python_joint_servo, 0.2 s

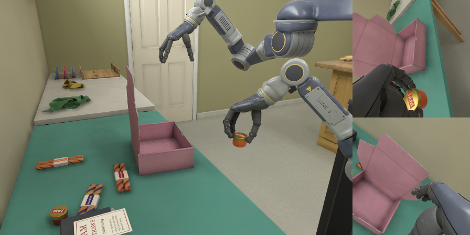R joints 91 76 -45 100 81 -99 -1, 381 -467 358, 0 0 -100, 100 0 0, 96, tips 15 -12 123, 21 106 124, 4 106 125, -13 107 122, -28 104 102. L joints -91 24 33 114 -22 -94 -18, 298 -122 166, 23 13 -97, -50 86 0, 39, tips 15 -19 125, 21 -72 125, 4 -73 125, -12 -67 122, -28 -68 109. Torso joints 592. Base. Camera 702 467 485, -30 -89 -35, -95 32 0
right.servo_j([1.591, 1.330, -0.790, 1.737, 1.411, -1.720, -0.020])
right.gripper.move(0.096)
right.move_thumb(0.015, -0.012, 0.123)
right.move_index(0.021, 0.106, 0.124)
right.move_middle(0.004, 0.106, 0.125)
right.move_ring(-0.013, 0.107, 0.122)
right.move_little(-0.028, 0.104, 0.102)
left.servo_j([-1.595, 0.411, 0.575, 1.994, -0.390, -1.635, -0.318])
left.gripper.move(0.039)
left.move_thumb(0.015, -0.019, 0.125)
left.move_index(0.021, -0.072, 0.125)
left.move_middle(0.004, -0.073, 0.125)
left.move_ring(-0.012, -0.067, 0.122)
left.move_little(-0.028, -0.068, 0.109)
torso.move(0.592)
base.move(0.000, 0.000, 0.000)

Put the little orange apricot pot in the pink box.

right.servo_j([1.593, 1.330, -0.788, 1.740, 1.414, -1.722, -0.018])
left.servo_j([-1.597, 0.411, 0.574, 1.997, -0.392, -1.638, -0.317])
left.gripper.move(0.024)
left.move_thumb(0.015, -0.024, 0.123)
left.move_index(0.021, -0.069, 0.124)
left.move_middle(0.004, -0.071, 0.125)
base.move(0.030, -0.042, -0.064)
